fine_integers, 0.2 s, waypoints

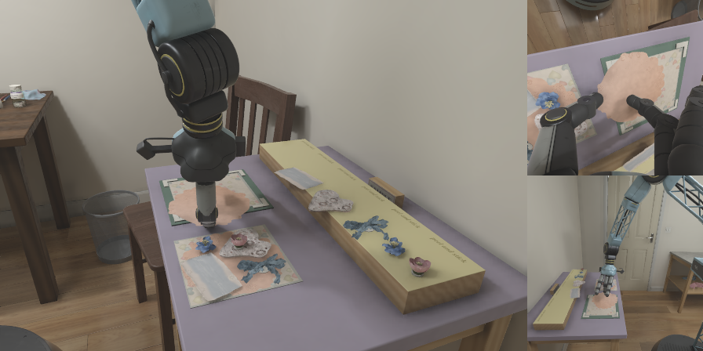R 673 -20 35, -1 34 -94, -1 94 34, 40, tips 0 -33 176, 30 123 159, 0 30 178, -30 125 157. Base. Camera 708 -638 373, 10 90 -42, 99 -10 1
67324,-2042,3493,106,-30857,-5473,3990,0,-3285,17604,3034,12304,15854,0,3035,17821,-3034,12474,15660,0,0,0

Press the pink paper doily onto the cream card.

67260,-1706,3480,116,-30837,-5512,4039,0,-3292,17579,3034,12552,15633,0,2986,17813,-3034,12455,15692,13,0,5
